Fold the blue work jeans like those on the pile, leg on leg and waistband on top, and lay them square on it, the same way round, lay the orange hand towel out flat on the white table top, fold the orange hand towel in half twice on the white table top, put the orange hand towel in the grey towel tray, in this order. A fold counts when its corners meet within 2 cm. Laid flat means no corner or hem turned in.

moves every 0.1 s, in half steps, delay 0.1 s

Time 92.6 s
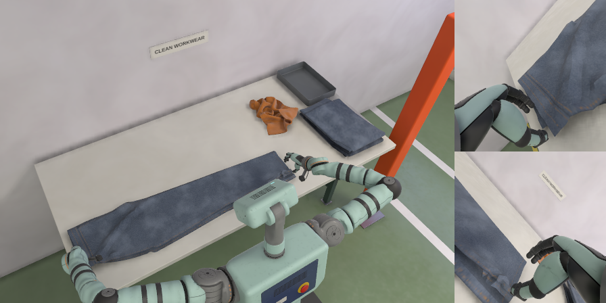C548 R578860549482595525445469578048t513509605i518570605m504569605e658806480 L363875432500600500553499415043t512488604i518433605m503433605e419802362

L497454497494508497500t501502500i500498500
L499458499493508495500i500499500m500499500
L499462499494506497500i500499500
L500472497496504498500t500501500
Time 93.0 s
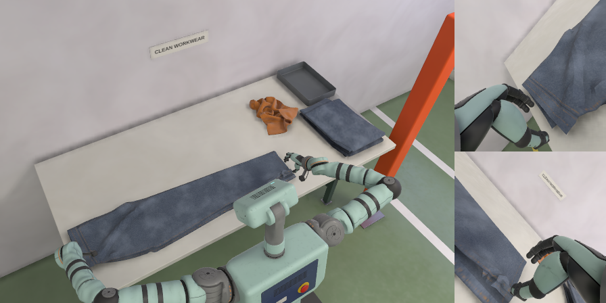C548 R578860549482595525445469578048t513509605i518570605m504569605e658806480 L362865431503600495548494413047t513490604i518431605m503431605e419800362

L500480497
L501488499499502499500
hold
L503496500
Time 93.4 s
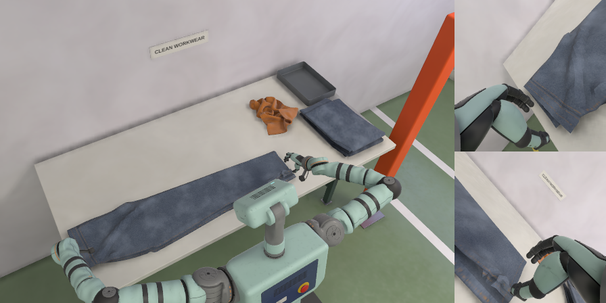C548 R578860549482595525445469578048t513509605i518570605m504569605e658806480 L362861431504600493546492412048t513491604i518430605m503431605e419799362

hold
hold
R500500500499500499500 L498498504
R498502504497500497500 L497502511501498501500t500499500e496498517
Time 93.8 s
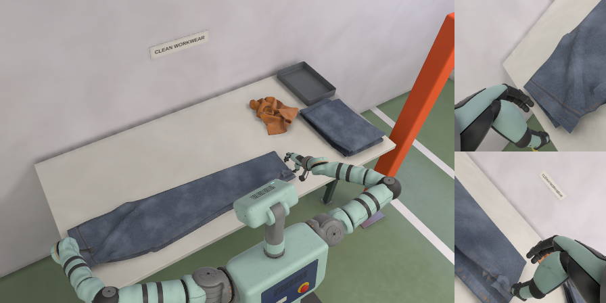C548 R578860549482595525445469578048t513509605i518570605m504569605e658806480 L362861431504600492546491412048t513491604i518430605m503431605e419799362

R494506508494500497500t500505500i500497500m500498500 L495504518503496503500t500495500i500503500m500502500
R494510511493502495500t500502500i500498500 L493504525t500497500i500502500
R492514512489502494500t500504500i500497500 L492510529504496502500t500496500i500503500
R491516514489502494500t500508499i500494500m500496500 L490514531506496503500t500489499i500507499m500504499
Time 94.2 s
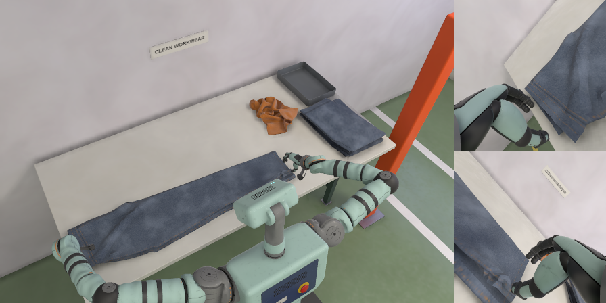C548 R577862551485596522445473579044t513511605i518568605m504568605e654802484 L361863436503600493548493412044t513488604i518432605m503432605e418800366

R492514515490504492500t500501500i500499500m500499500 L491516532506496503500t499500500i500501500m500501500
R494516514490504492500t500506499i500496499m500497499 L492518529506494503500t500493499i500505499m500504499
R494518511490504492500t500498500i500501500m500499500 L492520527t500501500i500501500m500502500
R494520511489502491500t499500500i500499500m500498500 L493520525503496503500t500498500m500501500
